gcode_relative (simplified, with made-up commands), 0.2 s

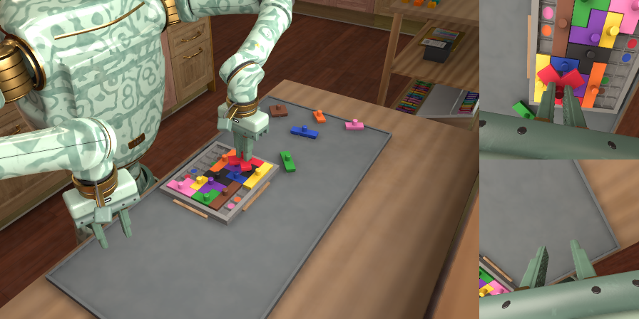R 434 -302 917, 0 0 -100, -35 -94 0, 34. L 472 56 889, -1 0 -100, -100 8 1, 12. Base. Camera 929 -578 1491, -47 63 -62, 82 57 -3

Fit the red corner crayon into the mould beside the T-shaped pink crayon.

T2 G91 G1 X-35.5 Y-22.3 Z0.3 A0.2 B-0.2 C14.4 S10.0
